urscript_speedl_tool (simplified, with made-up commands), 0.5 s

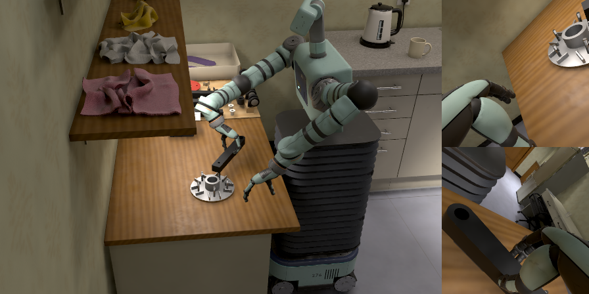R 38 1027 1602, 2 100 -3, 89 -3 -46, 28, tips 12 18 104, 17 59 105, 3 59 104. L 132 1018 1295, 0 100 0, 96 0 27, 81, tips 13 10 103, 18 -89 104, 3 -89 105. Base. Camera 1123, 0 54 84, 100 0 0

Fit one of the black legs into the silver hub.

right: speedl(in_tool([0.001, 0.000, 0.010, -0.01, 0.00, 0.00]), a=5)
right: rq_move(212)
right: set_thumb([0.000, 0.000, 0.000])
right: set_index([0.000, 0.000, 0.000])
right: set_middle([0.000, 0.000, 0.000])
left: speedl(in_tool([0.000, 0.000, 0.000, 0.00, 0.00, 0.00]), a=5)
left: rq_move(0)
left: set_thumb([0.000, 0.000, 0.000])
left: set_index([0.000, 0.000, 0.000])
left: set_middle([0.000, 0.000, 0.000])
set_base([0.000, 0.000, 0.000])
